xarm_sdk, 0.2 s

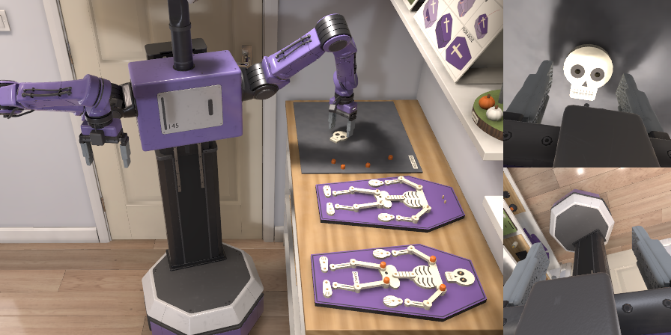R 343 -268 286, 0 0 -100, -38 -93 0, 94. L 18 572 41, 0 0 -100, 87 49 0, 72. Base. Camera 1624 -210 1146, -78 21 -59, 27 96 -1
right.set_servo_cartesian([343.1, -267.7, 286.4, -180.0, -0.1, -22.3])
right.set_gripper_position(850)
left.set_servo_cartesian([18.0, 572.4, 41.4, 179.9, 0.0, 119.5])
left.set_gripper_position(653)
base.move(0.0, 0.0, 0.0)

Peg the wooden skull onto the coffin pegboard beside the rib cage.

right.set_servo_cartesian([343.0, -267.5, 286.5, -180.0, -0.1, -22.3])
left.set_servo_cartesian([18.9, 573.6, 26.2, 179.9, 0.0, 119.6])
base.move(0.1, 0.0, 0.0)
